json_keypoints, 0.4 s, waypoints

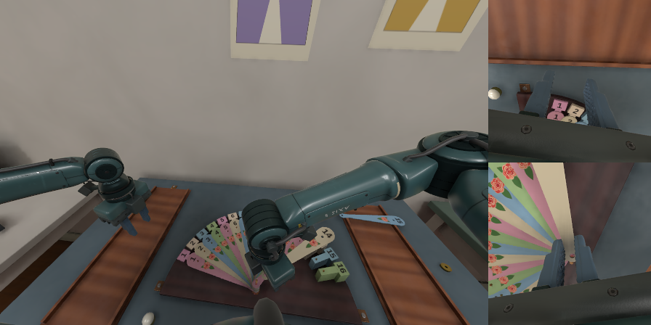R 303 -32 103, 10 -15 -98, -84 -54 -1, 14. L 370 343 125, 0 0 -100, 98 -20 0, 38. Base. Camera 117 10 535, 82 10 -56, 11 -99 0
{"right": {"points": [290.4, -14.7, 221.1, 316.7, -23.1, 103.1, 288.5, -41.4, 102.9]}, "left": {"points": [370.0, 343.9, 245.0, 398.1, 337.7, 125.0, 341.6, 349.1, 125.0]}, "base": [0.0, 0.0, 0.000]}

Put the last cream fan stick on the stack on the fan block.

{"right": {"points": [284.6, 6.1, 208.0, 305.8, -6.3, 90.1, 289.4, -17.8, 90.1]}, "left": {"points": [370.0, 343.9, 245.0, 398.1, 337.7, 125.0, 341.6, 349.0, 125.0]}}
